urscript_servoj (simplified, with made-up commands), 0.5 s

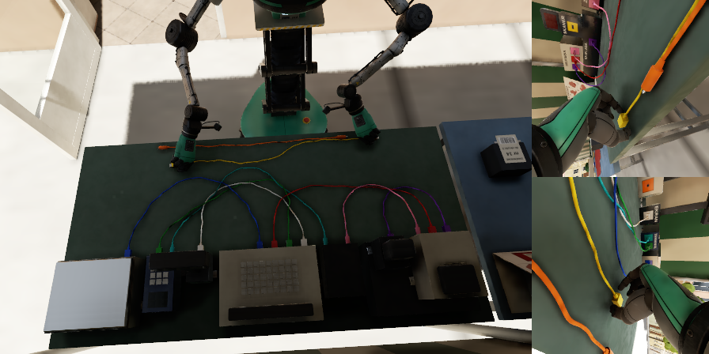R joints 30 47 -30 81 7 -55 8, 586 -476 13, 7 -65 -76, 99 12 -1, 19, tips 15 23 124, 15 71 125, 6 43 74, -10 40 66, -21 39 59. L joints 67 46 -91 99 14 -84 54, 528 277 13, 1 64 -77, -100 1 -1, 19, tips 14 -23 124, 15 -70 125, 6 -43 74, -10 -40 66, -21 -40 59. Torso joints 288. Base. Camera 1105 -159 1099, -37 1 -93, 7 100 -2
right: servoj([0.5257, 0.8222, -0.5291, 1.4119, 0.1294, -0.9574, 0.1318])
right: rq_move(205)
right: set_thumb([0.015, 0.023, 0.124])
right: set_index([0.015, 0.071, 0.125])
right: set_middle([0.006, 0.043, 0.074])
right: set_ring([-0.010, 0.040, 0.066])
right: set_little([-0.021, 0.039, 0.059])
left: servoj([1.1617, 0.8013, -1.5957, 1.7299, 0.2464, -1.4742, 0.9437])
left: rq_move(205)
left: set_thumb([0.014, -0.023, 0.124])
left: set_index([0.015, -0.070, 0.125])
left: set_middle([0.006, -0.043, 0.074])
left: set_ring([-0.010, -0.040, 0.066])
left: set_little([-0.021, -0.040, 0.059])
set_torso([0.288])
set_base([0.000, 0.000, 0.0000])

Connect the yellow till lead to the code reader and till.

right: servoj([0.5277, 0.8141, -0.5299, 1.3999, 0.1204, -0.9573, 0.1382])
right: rq_move(220)
right: set_thumb([0.015, 0.027, 0.124])
right: set_index([0.015, 0.064, 0.125])
left: servoj([1.1577, 0.7990, -1.5970, 1.7239, 0.2441, -1.4682, 0.9462])
left: rq_move(222)
left: set_thumb([0.015, -0.028, 0.124])
left: set_index([0.015, -0.065, 0.125])
left: set_middle([0.007, -0.043, 0.073])
left: set_little([-0.021, -0.040, 0.060])
set_base([0.000, 0.000, -0.0001])
